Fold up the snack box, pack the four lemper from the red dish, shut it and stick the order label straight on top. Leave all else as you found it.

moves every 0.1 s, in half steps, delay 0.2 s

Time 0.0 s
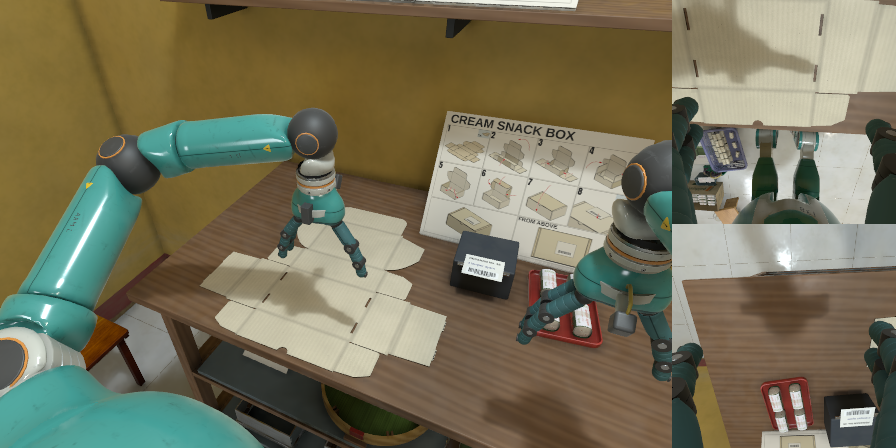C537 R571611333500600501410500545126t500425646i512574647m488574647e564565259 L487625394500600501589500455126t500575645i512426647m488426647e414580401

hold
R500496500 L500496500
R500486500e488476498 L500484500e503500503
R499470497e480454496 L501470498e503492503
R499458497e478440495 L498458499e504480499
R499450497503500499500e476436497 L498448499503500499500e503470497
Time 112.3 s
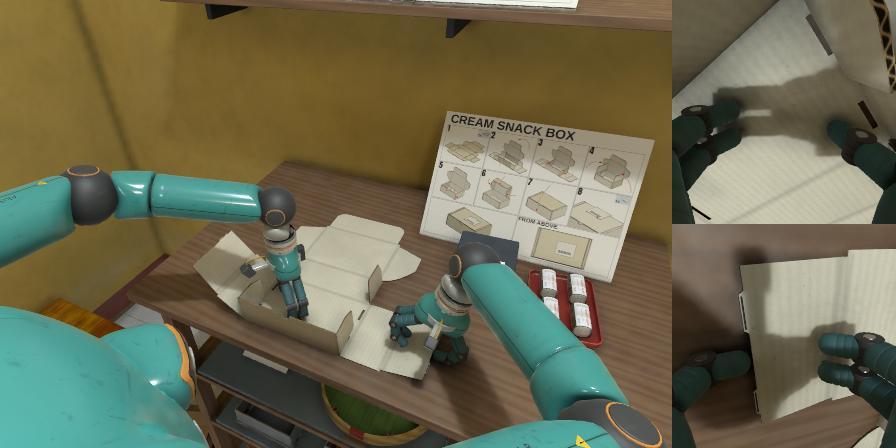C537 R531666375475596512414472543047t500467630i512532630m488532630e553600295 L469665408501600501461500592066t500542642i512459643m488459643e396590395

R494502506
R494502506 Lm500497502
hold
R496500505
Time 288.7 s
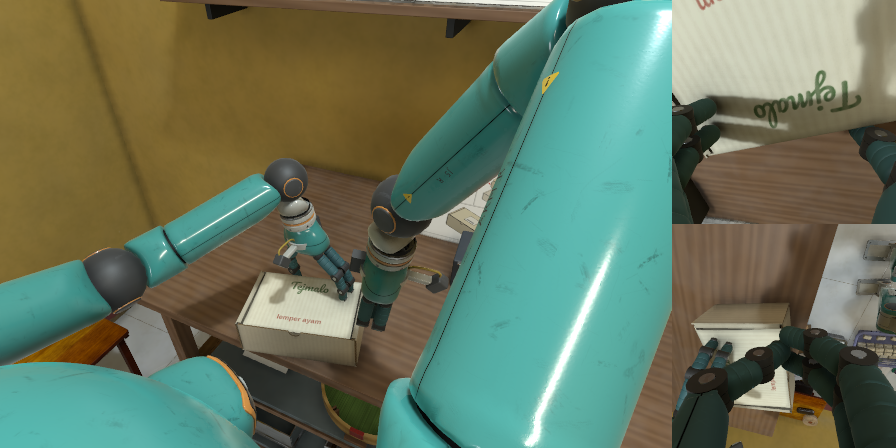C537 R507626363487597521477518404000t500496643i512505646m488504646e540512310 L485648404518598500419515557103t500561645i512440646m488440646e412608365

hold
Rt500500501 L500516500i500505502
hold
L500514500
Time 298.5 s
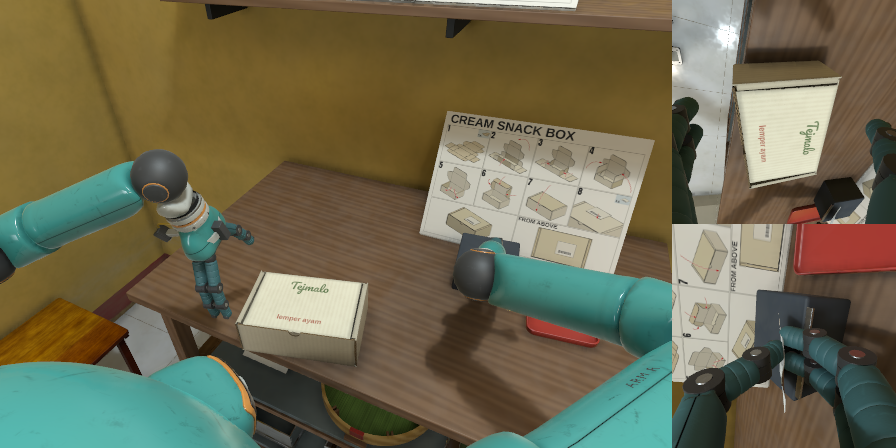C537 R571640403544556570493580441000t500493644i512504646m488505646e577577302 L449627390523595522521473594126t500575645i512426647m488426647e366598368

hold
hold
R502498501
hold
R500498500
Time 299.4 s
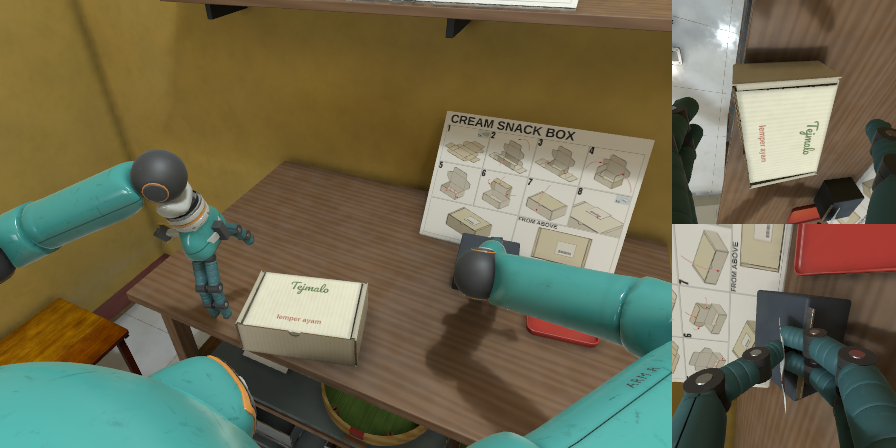C537 R571640403544556570493580441000t500493644i512504646m488505646e577577302 L449627390523595522521473594126t500575645i512426647m488426647e366598368

R495480488508500521500 L537506543
R486472479511498526500e516476463 L550508560497500497500
R463470472506498521500 L554508563497500497500
R439474468501496511500 L547508557499500497500
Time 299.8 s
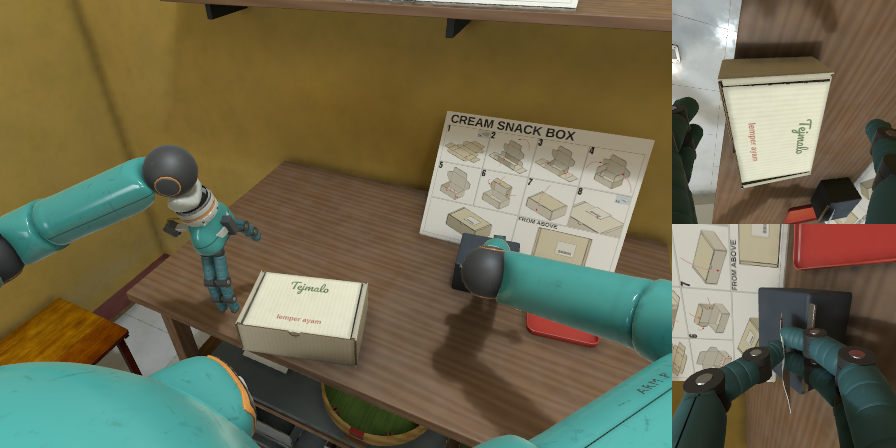C537 R570638402538557572485581444000t500493644i512504646m488505646e579576298 L453628395523595521521474594126t500575645i512426647m488426647e370598370

R417486472496494505500 L532506539499498497500
R406494479495492503500 L516502522
R398500483493492502500e484504539 L506500508
R398502483493492502500e479504546
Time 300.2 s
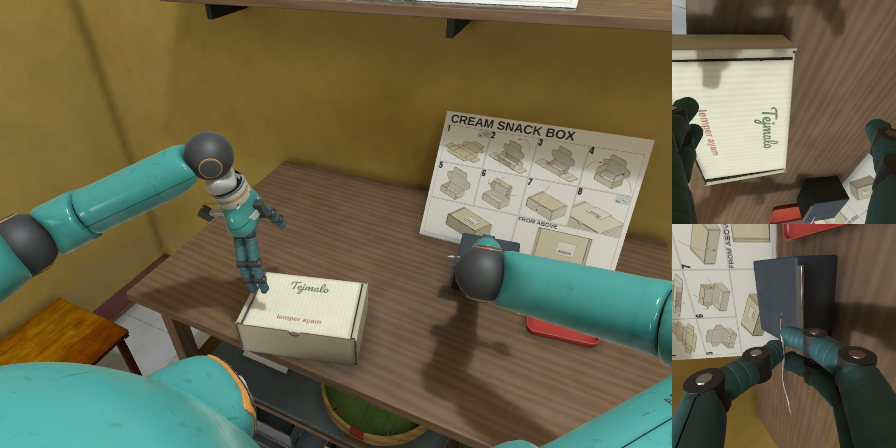C537 R558633396530559575478580445000t500493644i512504646m488505646e580572295 L463630406525595518520477595126t500575645i512426647m488426647e381596372

R398500483493492502500e477508547
R399500481493492502500e472512550
R398500483493492502500e466514554 L500498500
R398502483493492502500e461516557
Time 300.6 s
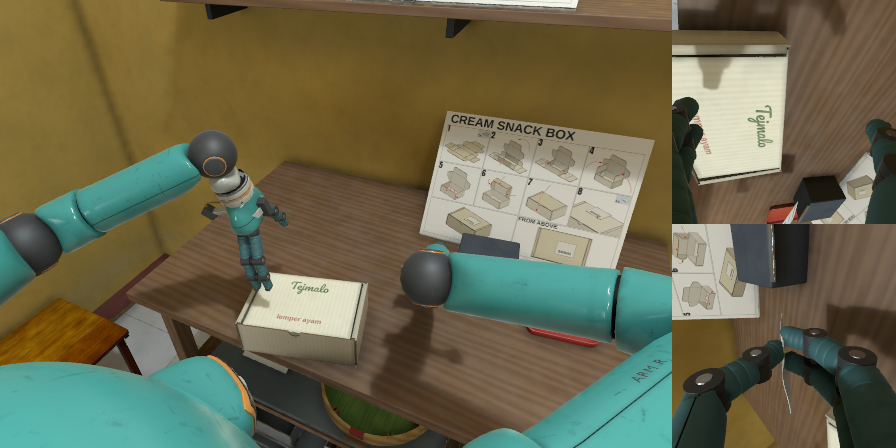C537 R536633392525563573480577440000t500493644i512504646m488505646e576574304 L464630407525595518520476595126t500575645i512426647m488426647e382596372

R398502483493492502500e456514560
R398500483493492502500e450514560
R402504484493492502500e446516559
R407504488496492501500e443516554
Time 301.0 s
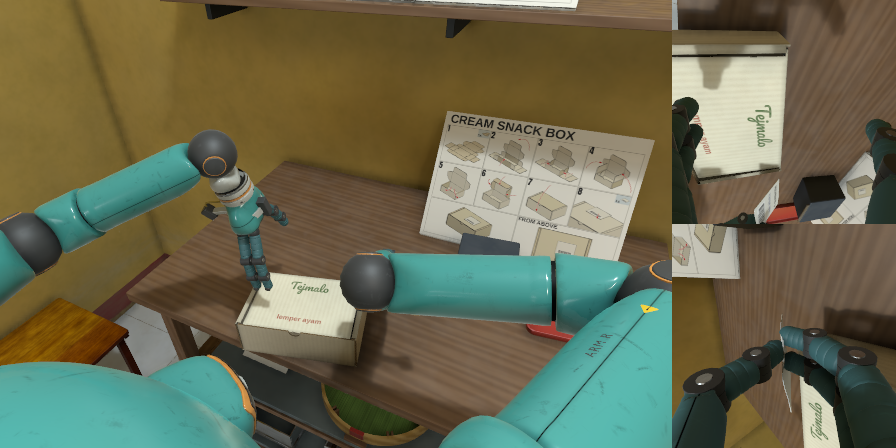C537 R514633388520567571483574435000t500493644i512504646m488505646e568577316 L464630407525595519520476595126t500575645i512426647m488426647e381596372

R422512495496494501500e446520546
R438516504e453518538
R458518508
R474512509
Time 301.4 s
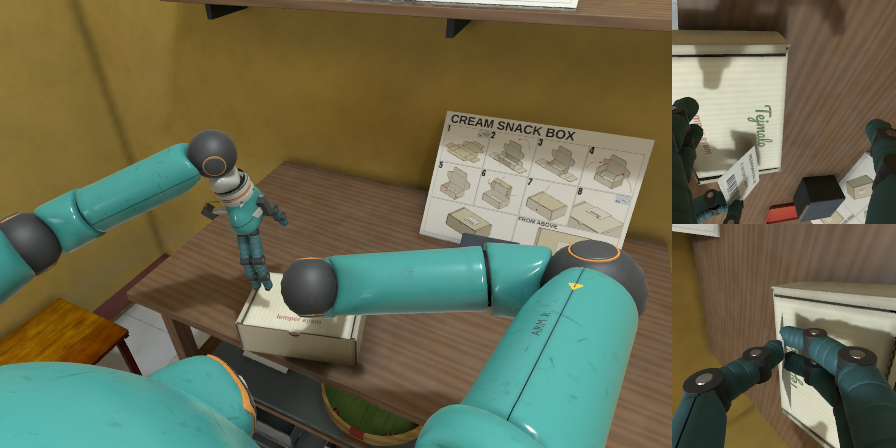C537 R494635385515570570486571431000t500493644i512504646m488505646e556580327 L464629407525595519520476595126t500575645i512426647m488426647e381596372

R490506505
R497504501
hold
hold
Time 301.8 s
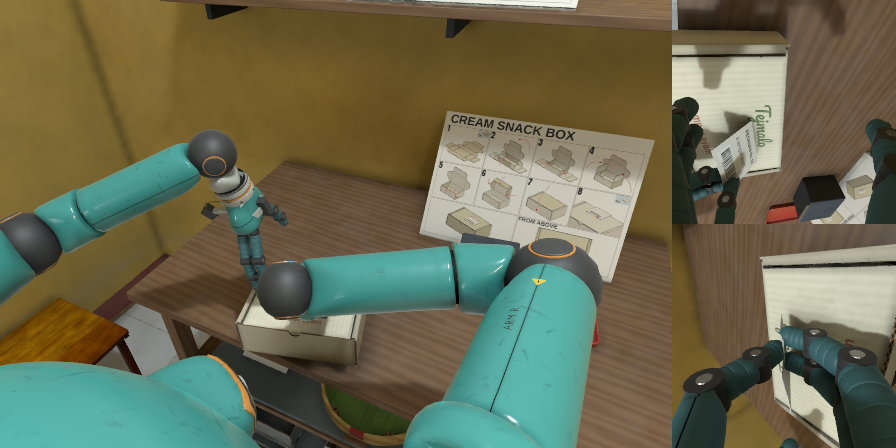C537 R488638387515571569486571431000t500493644i512504646m488505646e551583331 L464630407525595519520476595126t500575645i512426647m488426647e381596372

R503506499 L512502510501500503500
R503512497499498502500 L529504522503500505500
R505518497 L552508535503498509500
R506522495t500520488i500481489 L569510540504496514500
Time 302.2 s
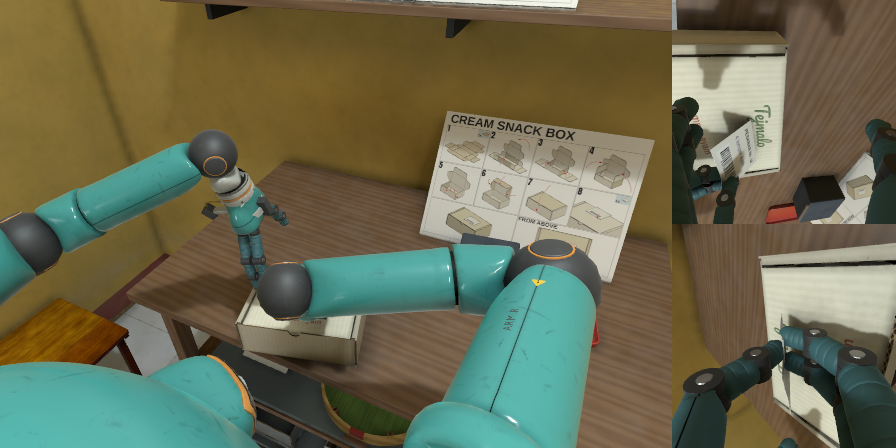C537 R488638387515571569486571431000t500493644i512504646m488505646e551584331 L464630408524595519520476595126t500575645i512426647m488426647e383596372

R504522495 L573514527503496516500
R499518496 L568516509503496516500
R499510497 L561518492504496514500
R499506497 L552520481505496512500
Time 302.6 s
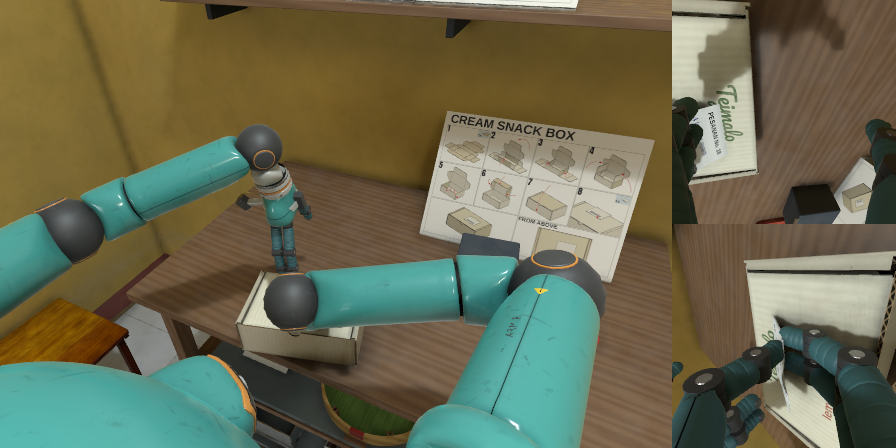C537 R489643386514571569486570430000t500493644i512504646m488505646e552586329 L477632415515597521520476595126t500575645i512426647m488426647e401591373

L535524482504498508500
R500502500500498500500 L521524488
R500500500 L509520492
L504514495500500500500
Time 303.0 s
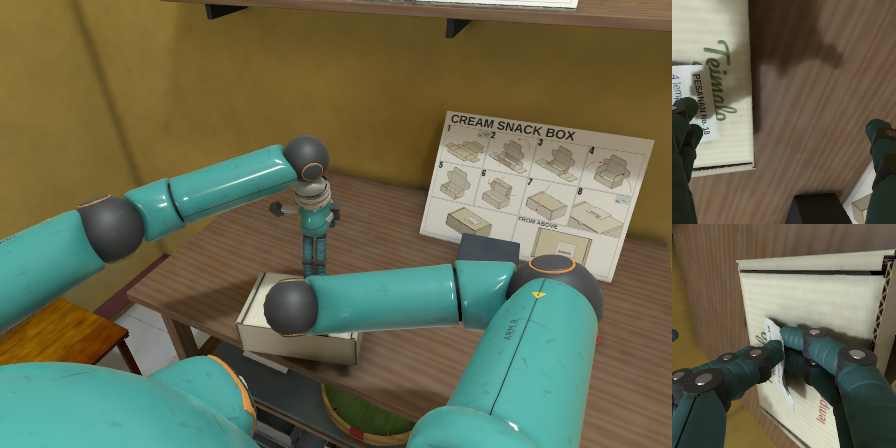C537 R488644385514571569486571431000t500493644i512504646m488505646e552588329 L487636413506597523520476595126t500575645i512426647m488426647e416589370

L501508498
hold
hold
hold
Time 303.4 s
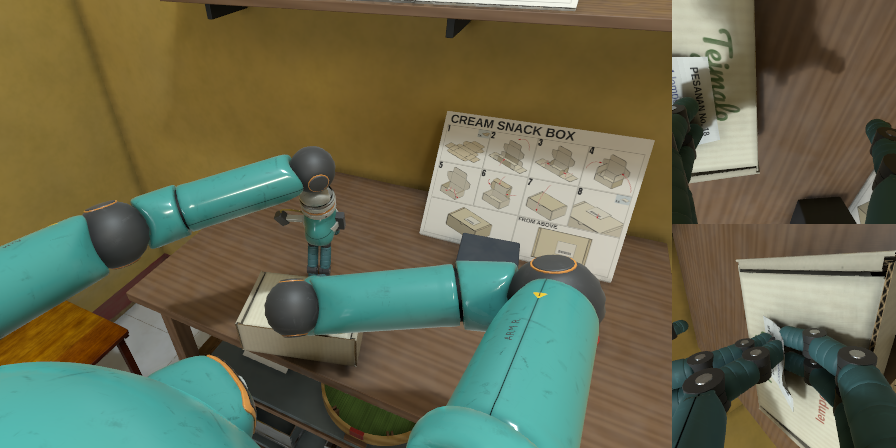C537 R488644385513571569486571430000t500493644i512504646m488505646e552587329 L489640411506597524520476595126t500575645i512426647m488426647e417591370

hold
hold
L500506500
L500512500
L501514498
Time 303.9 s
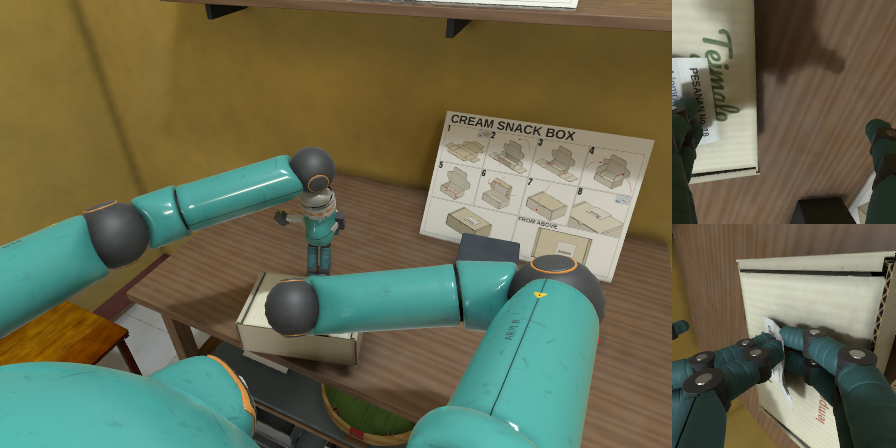C537 R488644385513571569486571430000t500493644i512504646m488505646e552587329 L489640411506597524520476595126t500575645i512426647m488426647e417591370

L500512500
L500514500
L500516500
hold
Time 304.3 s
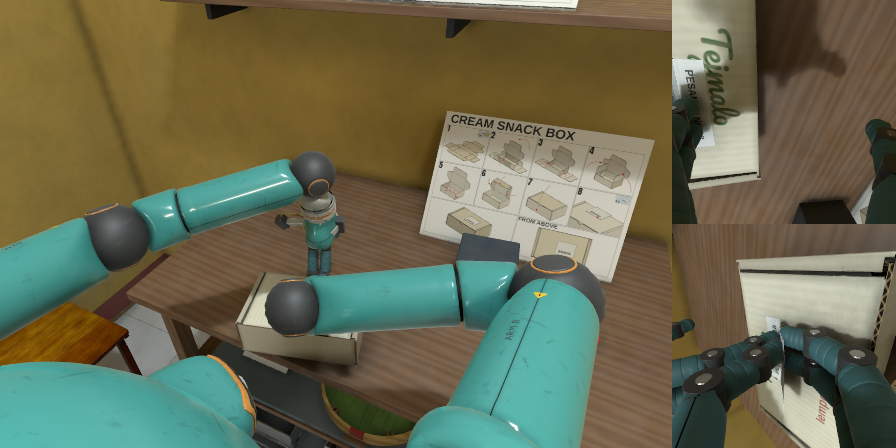C537 R489644385513571569486571431000t500493644i512504646m488505646e552587329 L489642411506597523520476595126t500575645i512426646m488425646e417592369

hold
Lm500501500
hold
L500514500
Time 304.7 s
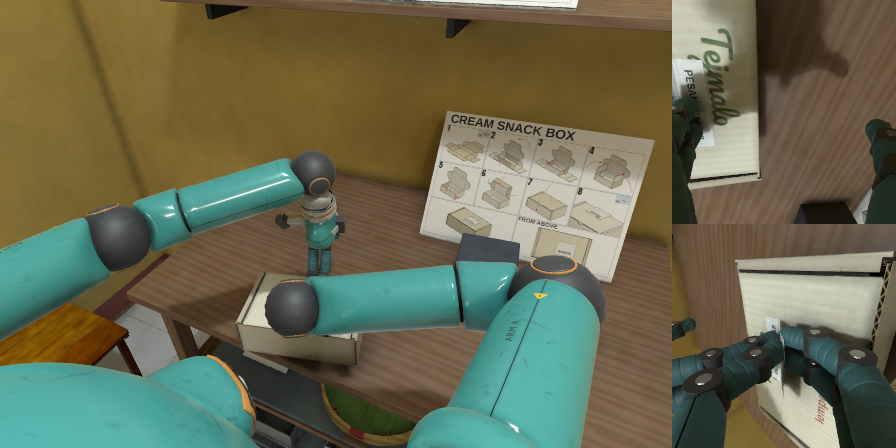C537 R488644385513571569486570430000t500493644i512504646m488504646e552587329 L489642411506597522521478595126t500575645i512426646m488426646e418592369

hold
Rt500516492i500485492m500484491 Li500500501
Rt500505498i500495498m500494498 Lm500501501
Rt500499500i500501500m500501500
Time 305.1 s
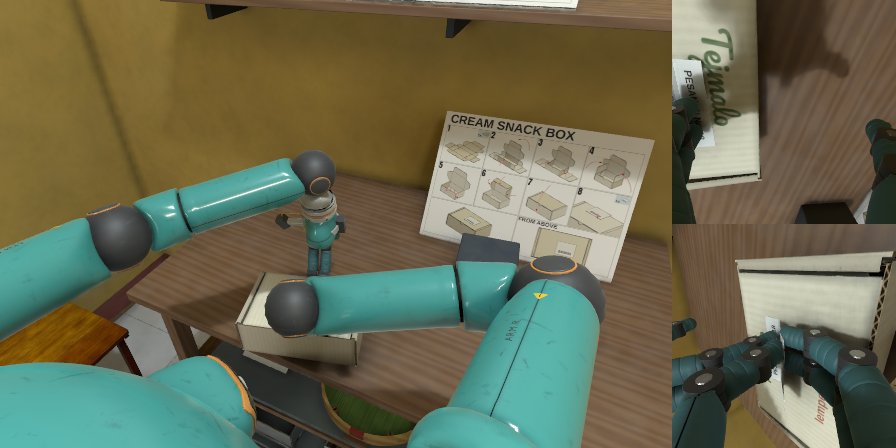C537 R488644385513571569486570430000t500493644i512504646m488505646e552588329 L489642411505598521521478595126t500575645i512426646m488426646e418592369

Rt500498500i500502500m500502500
Rt500497500i500503500m500503500
Rt500496500i500504500m500504500
Rt500490501i500513500m500511500
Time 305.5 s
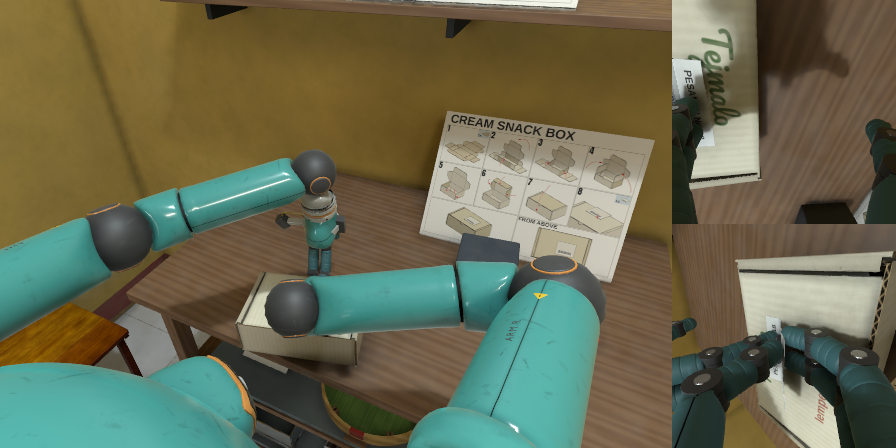C537 R488644385513571569486571430000t500491645i512506647m488507647e552587329 L489642411505598521521478595126t500575645i512426647m488426647e418592369

Rt500492501i500514500 Li500500499
Ri500513500m500507500
Rt500497500i500509499
Ri500507500m500501500
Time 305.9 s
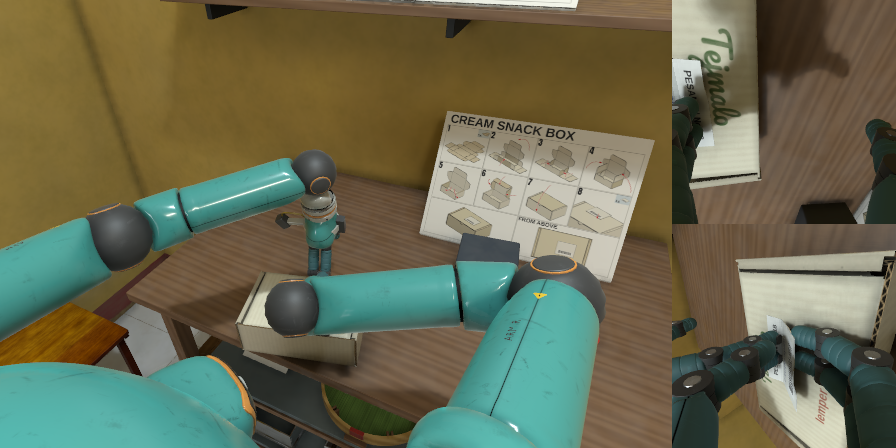C537 R488644385513571569486571430015t500484645i512515647m488516647e552588329 L489642411505598521521478595126t500575645i512426647m488426647e418592369

Rt500496501 L498514499506500500500
Rt500495502
Rt500495502 Li500501501
Rt500494502i500505501 Lm500502500
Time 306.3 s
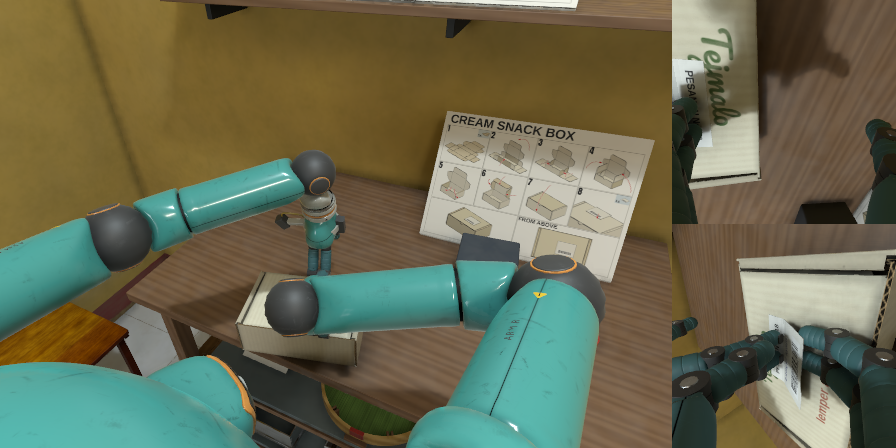C537 R488644385513571569487571430018t500484644i512519646m488519647e552587329 L489642411506598521521478595126t500575645i512426646m488425647e418592369

hold
R502498501t500494502i500504502
R501496503t500493502
R501496503 Lm500501501
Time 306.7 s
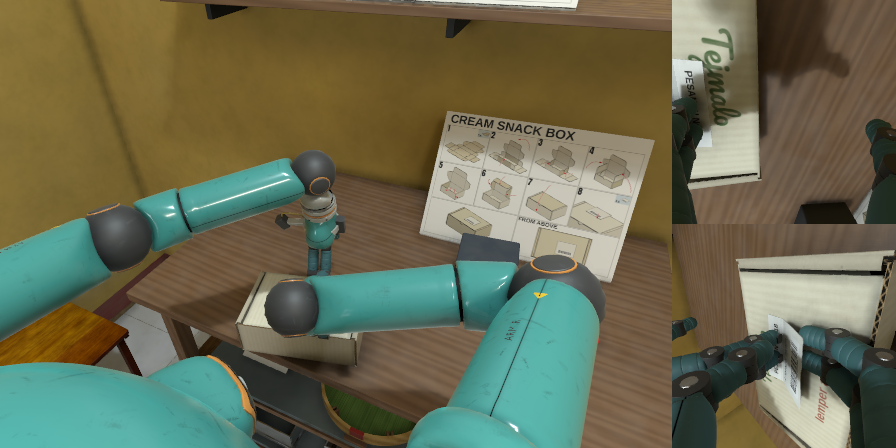C537 R488644385513571569487570430019t500483645i512520646m488519647e552587329 L489642411505598521520478595126t500575645i512426646m488426646e418592369

R501496503t500493502i500501501
R501496503t500493502
R499496502t500493502i500498500m500499499 Li500502501
Ri500496499
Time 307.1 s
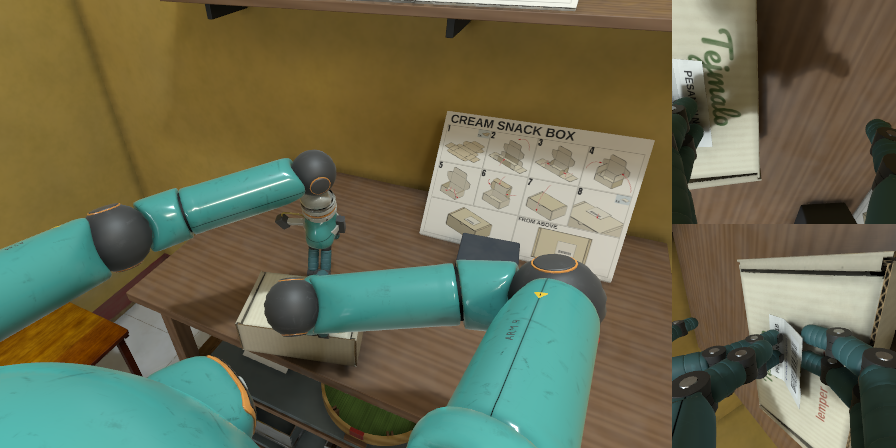C537 R488644385513571569486570430021t500482645i512522647m488519647e552587329 L489642411505598521520478595126t500575645i512425646m488426647e418592369

R499498502
Lm500501500
Li500502501
L500516500
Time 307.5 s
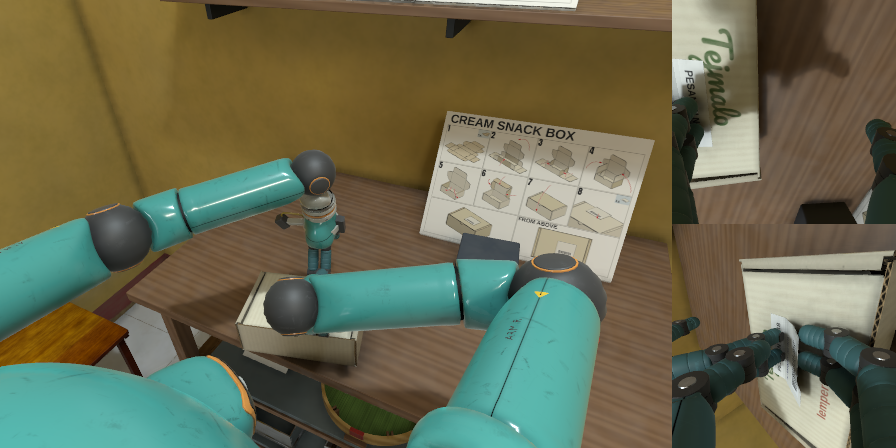C537 R488643385513571569486571430021t500481646i512519647m488518646e552587329 L489642411505598521520478595126t500575645i512426647m488427647e418592369

hold
Li500503501
hold
hold
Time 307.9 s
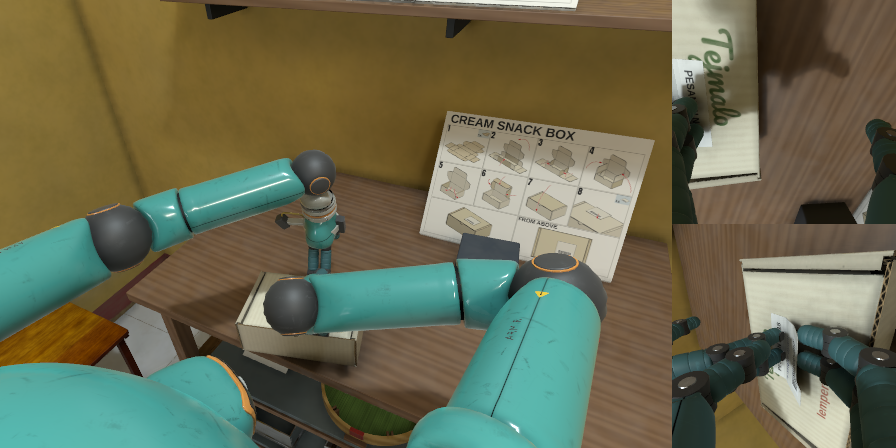C537 R488643385513571569486571430020t500481646i512519647m488517646e552587329 L489642411505598521520478595126t500575645i512425647m488426647e418592369

R501498503
R500496500
R499492496
R500488492497502501500 Lm500500499
R500480485491502501500t500498500 Li500503501m500499500
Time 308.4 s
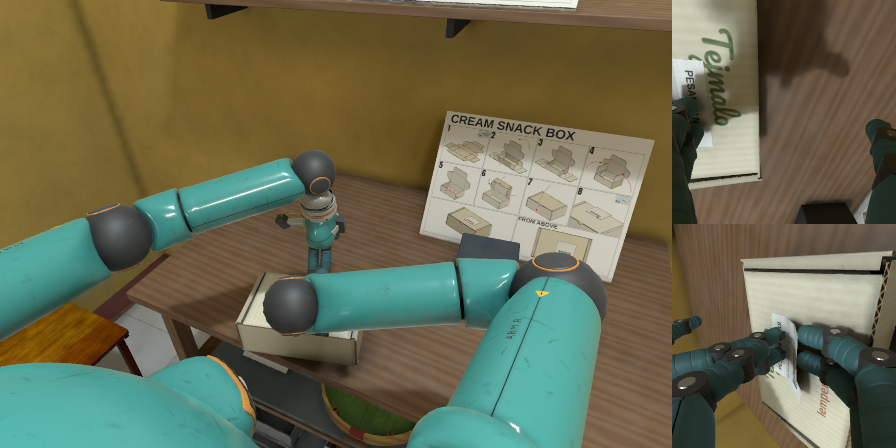C537 R488642384513571569486571431022t500479646i512519647m488517646e552587329 L489642411505598521521478595126t500575645i512426647m488427647e418592369

R504472480487500502500t500502499 Lm500499500
R518464476475500505500t500505499e525454487
R538460472466498508500e542444471
R563458473464496514500e565442445 Li500504501
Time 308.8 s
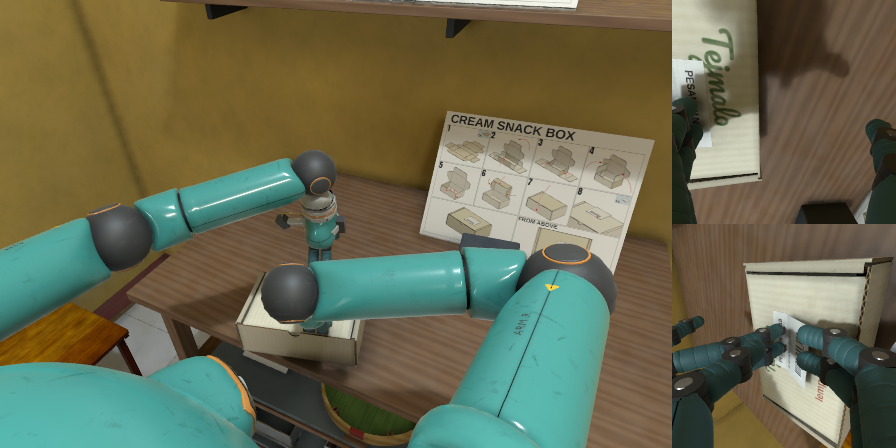C537 R489637381512576564485565426024t500477646i512518647m488517646e553583329 L489642411505598521521478595126t500575645i512425646m488426646e418592369

R584462474464494520500 Lm500501500
R593462479469494526500
R591468482473492527500 Li500504502
R573478489480494523500 Lm500501501
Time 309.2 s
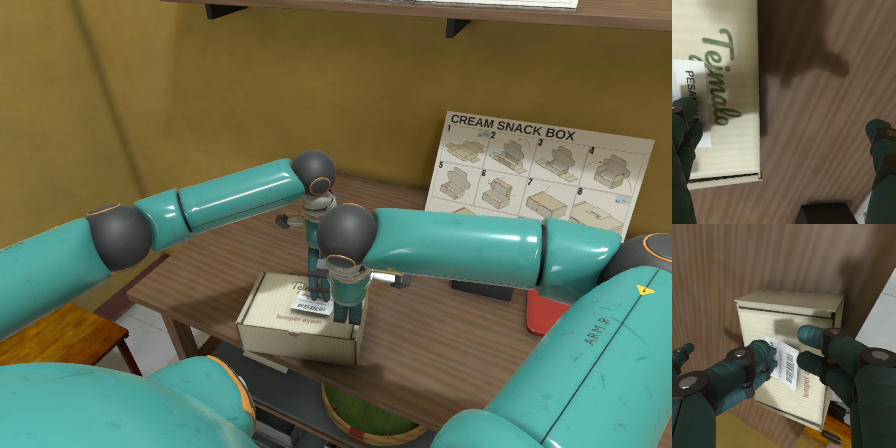C537 R503628374501590543481542411020t500481646i512518647m488518646e566572318 L489642411505598521521478595126t500575645i512426646m488426646e418592369

R548484494489496515500
R522494496494498506500
hold
hold
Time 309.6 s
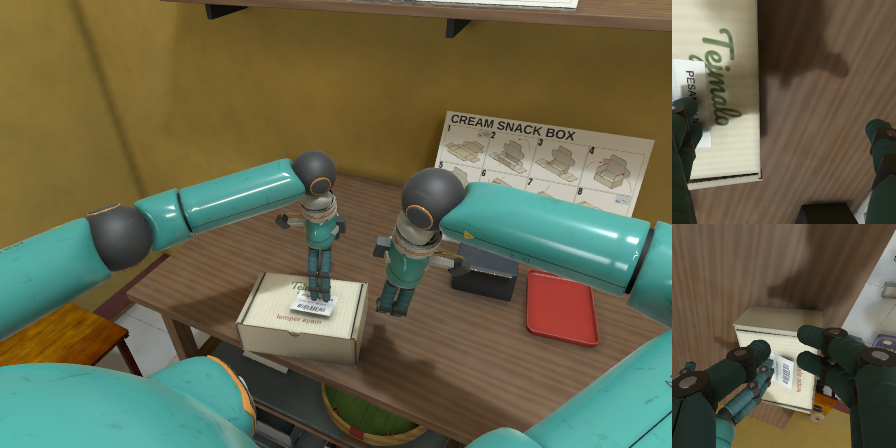C537 R516624372486594531480528406020t500481646i512518647m488518646e577567302 L489642411505598521521478595126t500575645i512426646m488426646e418592369

R501500503500500500500
hold
Li500505502
hold
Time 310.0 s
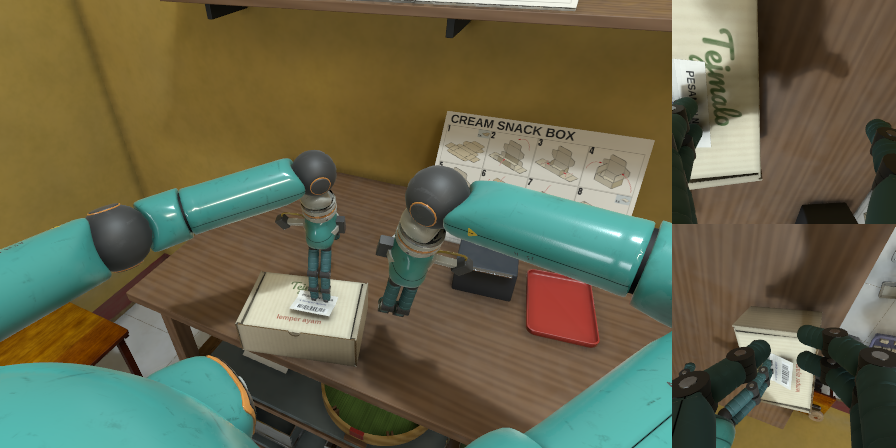C537 R516624372486594531480528406020t500481646i512518647m488518646e578567301 L489642411505598521521478595126t500575645i512426646m488425646e418592369

Lm500502501
R499504502
hold
R502504501
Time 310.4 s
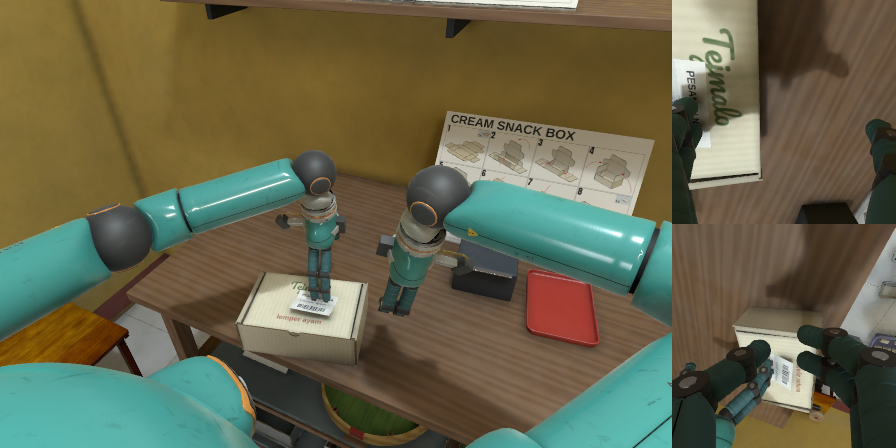C537 R516624372486594531480528406020t500481646i512518647m488518646e578567301 L489642411505598521521478595126t500575645i512426646m488425647e418592369

R502502501
hold
hold
hold
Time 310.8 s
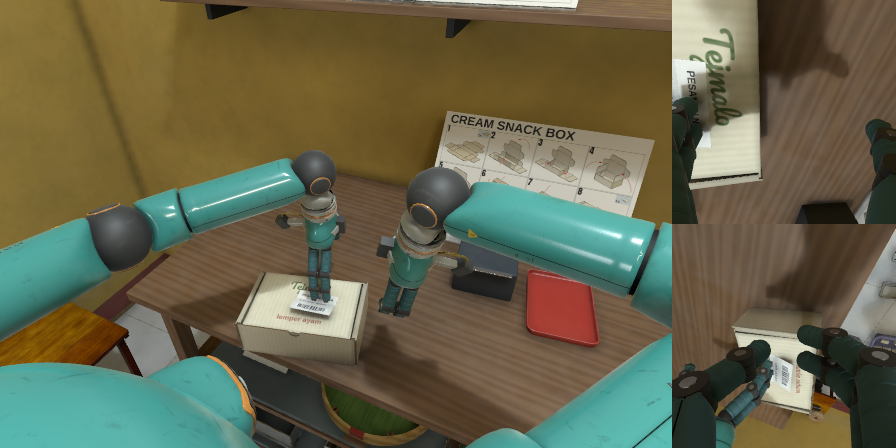C537 R517624372486594531480528406020t500481646i512518647m488518646e578567301 L489642411505598521521478595126t500575645i512426646m488426647e418592369

hold
L497516495m500503501
L496514486
L495514477i500504502
